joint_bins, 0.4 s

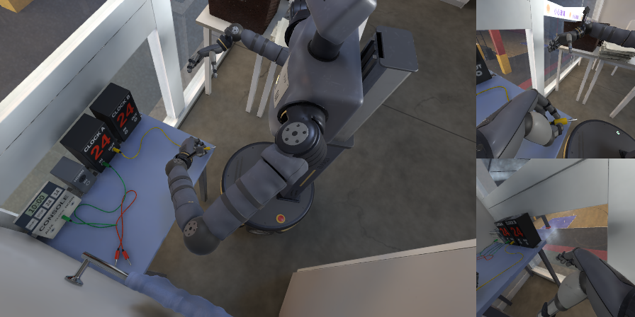R joints -16 19 23 106 79 -67 0, 417 -269 91, 5 81 -58, 100 -7 0, 96, tips 15 -12 123, 21 106 124, 4 106 125, -13 107 122, -28 104 102. L joints 58 47 -103 98 126 -31 -33, 345 68 34, -55 -33 -76, -52 85 1, 0, tips 15 -36 123, 17 -57 124, 7 -44 65, -10 -41 57, -21 -40 52. Torso joints 633. Base. Camera 232 559 1052, -2 -42 -91, -99 -14 9

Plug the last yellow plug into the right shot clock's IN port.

128 128 128 128 128 128 128 255 128 128 128 128 128 128 128 128 128 128 128 128 128 128 128 155 140 120 155 121 127 155 0 128 132 130 127 124 130 128 127 127 127 127 127 128 127 127 128 128 128 128
